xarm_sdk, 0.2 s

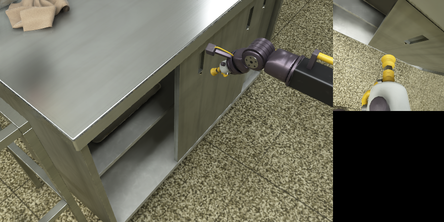R 684 -644 814, 44 -49 -75, -14 -87 48, 40. Camera 888 55 1511, -5 -62 -78, -100 9 -1
arm.set_servo_cartesian([684.1, -643.5, 813.9, 147.6, -26.7, 6.7])
arm.set_gripper_position(850)

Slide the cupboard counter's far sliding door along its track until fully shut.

arm.set_servo_cartesian([684.3, -657.5, 775.8, 138.0, -32.1, 11.4])
